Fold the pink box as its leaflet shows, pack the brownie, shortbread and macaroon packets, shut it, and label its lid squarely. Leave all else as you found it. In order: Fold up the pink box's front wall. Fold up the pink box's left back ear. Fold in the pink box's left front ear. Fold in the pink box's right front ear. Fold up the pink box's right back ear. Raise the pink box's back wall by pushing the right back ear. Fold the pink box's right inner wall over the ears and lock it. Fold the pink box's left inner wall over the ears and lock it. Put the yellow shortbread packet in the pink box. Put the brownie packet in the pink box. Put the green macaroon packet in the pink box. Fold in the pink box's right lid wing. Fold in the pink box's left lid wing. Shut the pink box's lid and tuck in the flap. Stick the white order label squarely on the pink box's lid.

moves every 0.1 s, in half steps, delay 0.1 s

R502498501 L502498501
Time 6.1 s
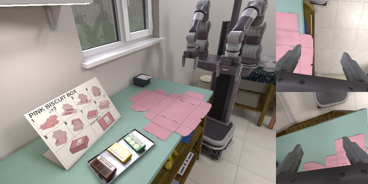C528 R595607536500600500568500427094e625501576 L625598454499600500569500427094e671508495

B500501498
B499504493
B498509485
B497514477
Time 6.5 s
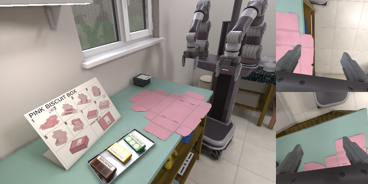C528 R595607536500600500568500426094e626501576 L625598454500600500568500426094e671508494

B496518470
B495522463
B495526456
B495530449
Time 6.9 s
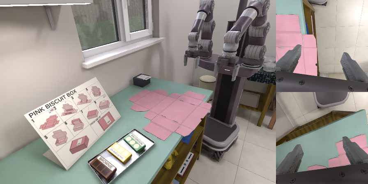C528 R600607540500600500560500420094e633501576 L622598455499600500560500420094e672508491

B494534443
B493537438
B493540433
B493543427
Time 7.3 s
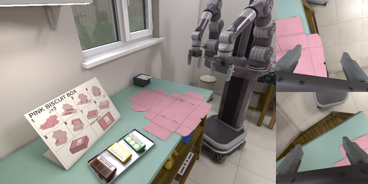C528 R608607544500600500546500411094e646501574 L615598457499600500546500411094e671508484

B493546423
B492548419
B492549417
B492550415
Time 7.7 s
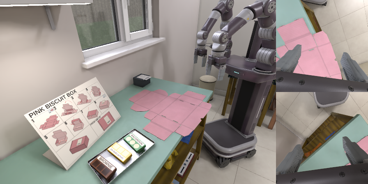C528 R621607548500600500525500403094e664501569 L608598461499600500525500403094e668508476

B492552413
B492552413
B492553412
B492552413
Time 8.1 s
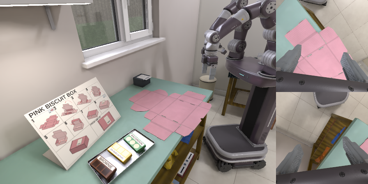C528 R635607548500600500500500400094e682501558 L601598468499600500500500400094e663508467

B492552413
B493550416
B493549418
B493547420
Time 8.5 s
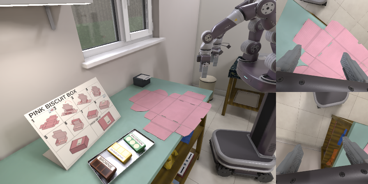C528 R648607545499600500475500403094e697501543 L596598476499600500476500403094e655508460

B493544425
B493542429
B493539434
R502500501 B493536439
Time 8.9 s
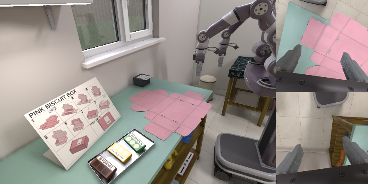C528 R659607540500600500455500411094e706501528 L593598484499600500455500411094e648508455

B494532446
B494529452
B495525458
B496521465
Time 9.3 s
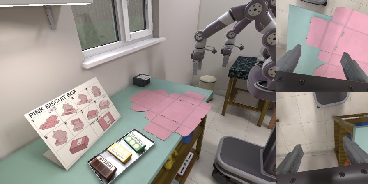C528 R666607535500600500442500418094e711501515 L592598489500600500442500418094e642508453

B497516473
B498511480
L504498501 B498507488
B499504495
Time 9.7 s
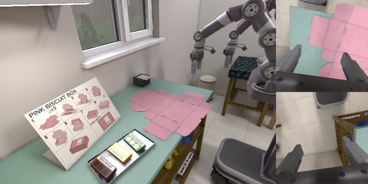C528 R669607532500600500436500423094e712501508 L592598492500600501436500423094e638508452

B500506499
B500514500
B500525500
B500536500
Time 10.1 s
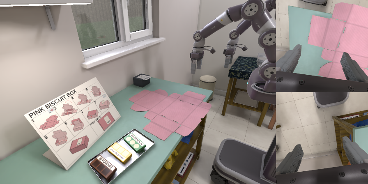C528 R668608531499600500436499423094e711501505 L591598491499600500436500423094e636508450

B501546500
B501553501
B500559501
B500564500
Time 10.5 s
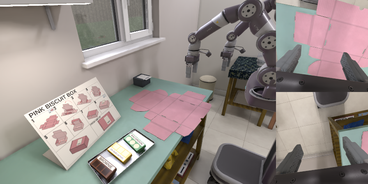C528 R654607515500600500436500423094e699501492 L577598475500600500436500423094e625508436

B501569500
B501571500
B500571500
B500572500
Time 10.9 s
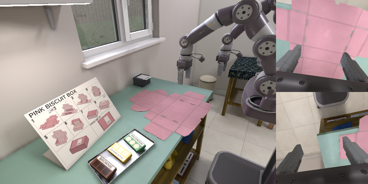C528 R636607493500600500436500423094e681501471 L559598453500600500436500423094e607508415

B501568500
B501564500
B500559500
B500554500
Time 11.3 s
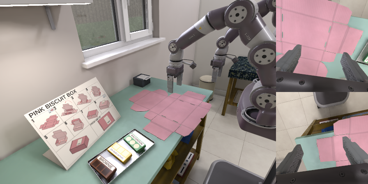C528 R618607472500600500436500423094e663501449 L540598431500600501436500423094e588508394

B500544501
B500536501
B500525500
B500516499
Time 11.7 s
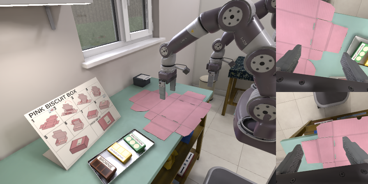C528 R606607458500600500436500423094e650501434 L529598417500600501436500423094e576508379

hold
hold
hold
hold
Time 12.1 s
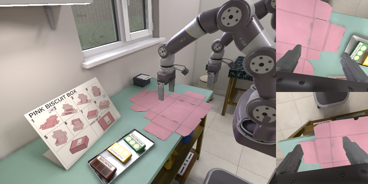C528 R605607456500600500436500423094e648501431 L528598416500600500436500423094e573508376

hold
hold
R501492498e500494500 L501492498e500494500
R503476499e500478500 L503476499e500478500
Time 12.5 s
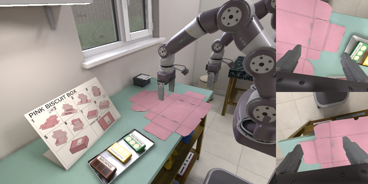C528 R605607456500600500436500423094e648501431 L527598416500600500436500423094e573508376

R503460499e500462500 L503458499e500462500
R503450499e503454499 L503450499e500454500
R503452499e500456500 L503452499e500454500
R503460499e497458503 L503460499e497458501
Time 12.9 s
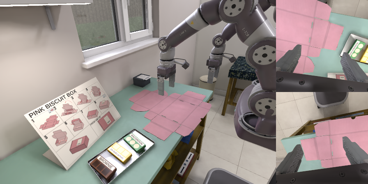C528 R605599456500600500436500423094e648495431 L528589416499600501436500423094e573501375

R501476498e495472502 L501476498e497472501
L501490498
hold
hold
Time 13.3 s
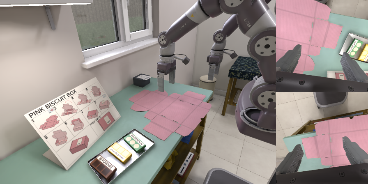C528 R605595456500600500436500423094e648489431 L528585416500600500436500423094e573495376

hold
R500500504500504500488 L500502500500504500488
R486518525499522502500 L486522503500522504500
R470536546500542504489 L471544508499542508479
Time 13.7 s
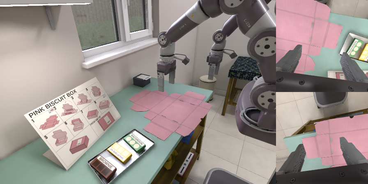C528 R604595457500600500434500425082e648489431 L527586416499600501434500425082e573495376

R462546561500554504500 L464556512499554508500
R461546564500556504488 L464558512499556508488
R462546563500556504500 L464556510500556511500
R464544561500556504488 L466554511500556511489
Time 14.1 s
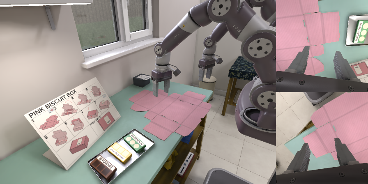C528 R596605470497600500411497454059e637494441 L519598419494600501411495454059e567501380

R464544561502558505500 L466554511500556511500
R464546563502558505489 L466558511500556511488
R463548565502558505500 L466558511500556511500
R465546564500556504488 L465556513500556511488
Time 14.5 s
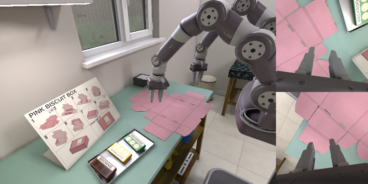C528 R589615483495600501400495493036e627502452 L512610421488599504401488492036e561507385

R465546564500556504500 L466556511500556511500
R465546564502556505488 L468556512500556511489
R465546564502556505500 L468556512501556509500
R466546562502556505488 L468556512501554509487
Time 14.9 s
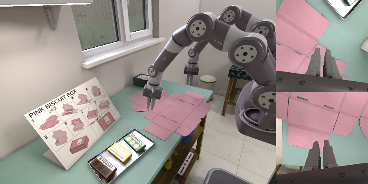C528 R581625496493600504406492532012e620513462 L505622424484598509407482532013e554515388

R467550560502556505500 L469560510500554511500
R471556555502550505500 L473566509500550511500
R482566538501534503500 L483574506502534507500
R491576518501518503500 L491578501503518503500
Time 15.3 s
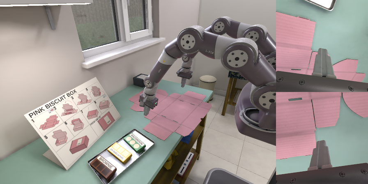C528 R574636508492600506424490564000e614526470 L498635426482597515425477562000e547526390

R499568504 L498568499501506503500
R502550501 L501550498
R503526499 L503526499
R503510499
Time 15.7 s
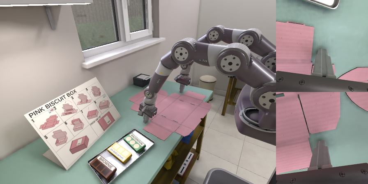C528 R574649509492599507427490567000e610537474 L498648427482597516429476566000e543537393

hold
hold
R500506500
R500510500
R500512500
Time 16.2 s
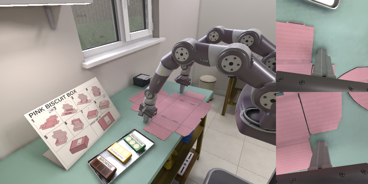C528 R574649509492599507427489567000e610538474 L498648426482597517429475566000e543537393

hold
hold
R514506486 L516506487496498494500
R524502475500498500500 L529504474493498491500
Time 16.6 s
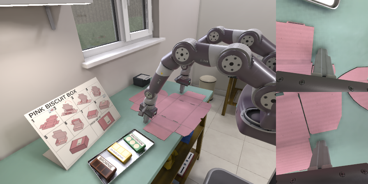C528 R574649509492599507427489567000e610538474 L498648426481597517429475566000e542537393

R526502476498496499500 L535504468490496488500
R520502482498494499500 L535504468490494488500
R511502489499494497500 L532504471490492488500
R505500493499494497500 L526502476490492488500
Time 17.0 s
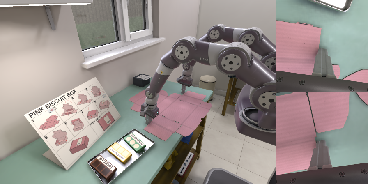C528 R577649507491599507425489565000e611535473 L502648423487598512426482565000e543535392

R501488496 L516490487
R497472497497498501523 L511476498498498495526
R487446484482500502500 L532454518500500496500
R480428463468500505522 L562446534502500494533
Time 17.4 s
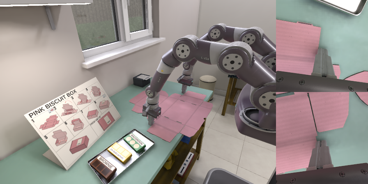C528 R577647506492599506423490563016e612534473 L505646420492599507423489563013e544533392

R495442432467500513500 L584462550506500489500
R520468405475498523514 L595484559508500484520
R536484392483498528500 L599496560509502482500
R540488391489498530514 L599498560510502480519
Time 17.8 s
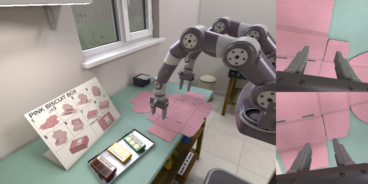C528 R576636494483598487423496564052e616525470 L520639430498599510423492563066e552526396

R542488392498498529500 L597498560511502481500
R544490393502498529514 L594502558511500481509
R544490393507496528500 L587522554510500485500
R544492393508496529514 L573544544507500488500
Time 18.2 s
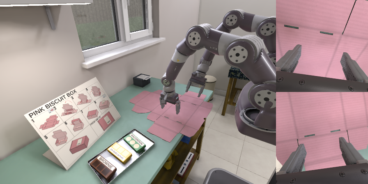C528 R584634472464592484425481563080e626518460 L540639442511598517423498563094e559526402

R544492393510496529500e576508411 L544548525e506530524
R543494396509494527500e556506429 L517540511
R529496434506496517500e523502466 L504524501
R510500474e503502493
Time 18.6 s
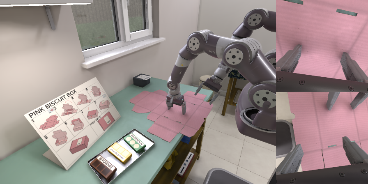C528 R593632451446584489429462559094e640518443 L550647449516597520423499563093e562533408

Re497502503
hold
R501504498
R501526492e486520510 Le495514507
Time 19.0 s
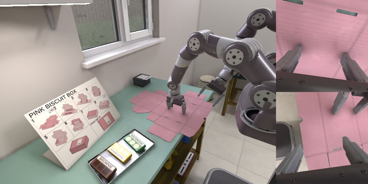C528 R595632448444582490430459558094e641518442 L550647449515597520423499563093e562533408

R499550487e470540519 Le495512509
R497562484e459552523 Le495512509
R499562487e457554523 Le495512509
R491556497e458552527
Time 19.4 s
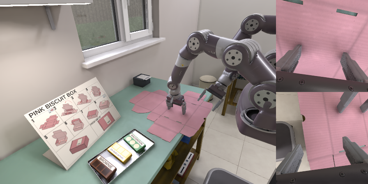C528 R594641445444582489430459558094e635525445 L550647449515597520423499563093e561532408

R481544510
R479528516e475528521
R484508515
R490488509
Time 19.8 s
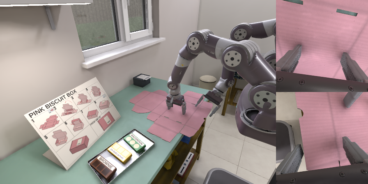C528 R592650446444582489429459558094e628534450 L550647449515597520423499563093e561532408

R494474504502500501495
R500462500
R498456499500500500484
R498454499494500493500
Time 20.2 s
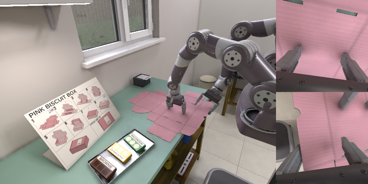C528 R591646447444582490430459558089e629530449 L550647449515597520423499563093e561532408

R495454502490500488480
R491456507489500479500
R482460515490502475490 Le501516498
R470466523490502475500
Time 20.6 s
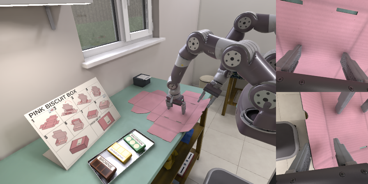C528 R591637447451586485426469560054e629520448 L550647449515597520422499563093e561532408

R458472531487502478500
R453484536485502482500
R454492538485502482500
R463502531491502479500
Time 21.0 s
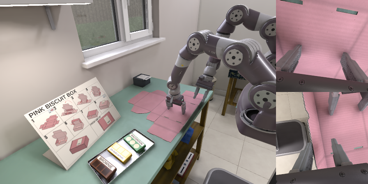C528 R584632452466591477423487562044e620513454 L550647449515597520422499563093e561533408

R472508524497502480500
R484520513500502487500
R496530505
R505536498
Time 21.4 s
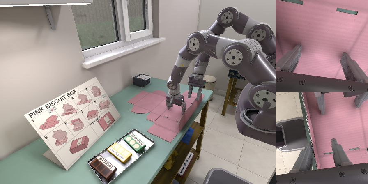C528 R578633457478594473422500563044e612515458 L550647449515597520422499563093e561533408

R508530495
R507518494
R509506493502500501478
R518500485
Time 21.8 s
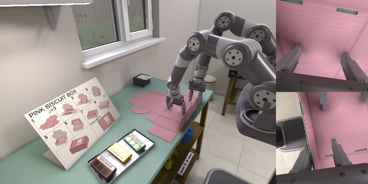C528 R580639456478594473423500563044e610519459 L550647449515597520422499563093e561533408

R525500479500500500460
R523500479500500500478
R516500487
R511500489
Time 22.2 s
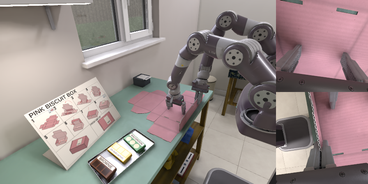C528 R584640453478594474422499563007e612518458 L550647449515597520423499563093e561533408

hold
hold
R506498496
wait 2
L503496497
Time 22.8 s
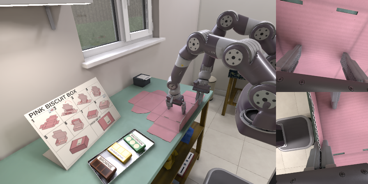C528 R585640452477594475422498563007e612518457 L550647449516597520423499564093e562533408

L498476495501500498469
L470466489
L438470477503500499460
L414482466506498500478
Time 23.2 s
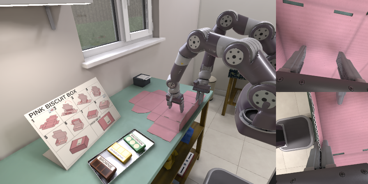C528 R585639452478594474423499563007e613518457 L548643448516597520423500564062e561530406

L402492459510498502479
L401500457515500501500
L402502455516500502487
L402504453516500502500
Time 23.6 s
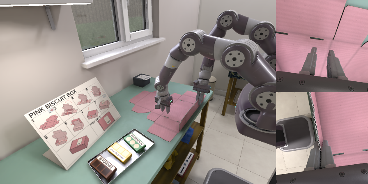C528 R585639452478594474423499564007e613518457 L528641440516595527423495563027e550531397

L402504455518500503486
L402506455518500503500
L408506459518500504500
R504494501492500504500 L442510472
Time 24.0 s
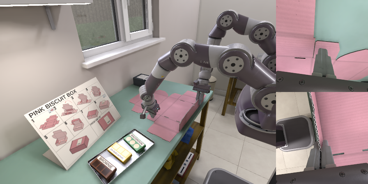C528 R585639452478594474423499564007e613518457 L508642431516591539423487563000e539538386

R506486502488500508500 L479516488
R507482505485500512500 L502512501
R507484505486500510500 L511506511
R506490502491500507500 L519502522
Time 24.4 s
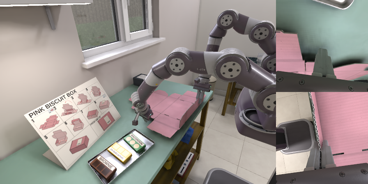C528 R586637452474591469423499563007e615517460 L500645427514589543423483562000e534543382

L526502529
R501506496501500498500 L523496525
R500512496505500493500 L517492517
R498516495507500494500 L514484514
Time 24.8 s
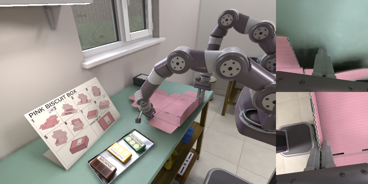C528 R586636453472590467423499563007e616517461 L504645432514590542423483562000e537542385

R496516494506498496500 L518478515
R496514494506498496500 L524470522
R498514495504498495500 L531464526
R500512496501498496500 L534462534
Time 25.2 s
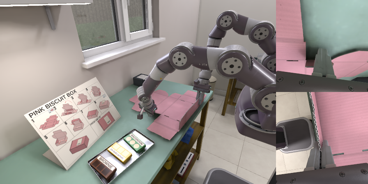C528 R585639452477593473423499564007e613518458 L507641435514589542423483562000e539539387

R501510496 L536466541
L539480549500500500500
L542494552497498501500
L545514551492498505500
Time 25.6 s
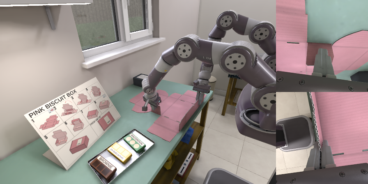C528 R585640452478594474423499564007e612518457 L514635444513590542423482562000e545533392

L540528547488498510500
L531540537484498513500
L522544527484496515500
L512536513484496513500
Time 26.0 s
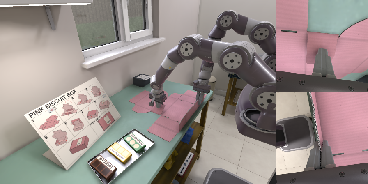C528 R585640452478594474423499564007e612518457 L522640453507593535423483562000e551535401

L507522505490498509500
L502510501493498506500
hold
L502502501500500500500
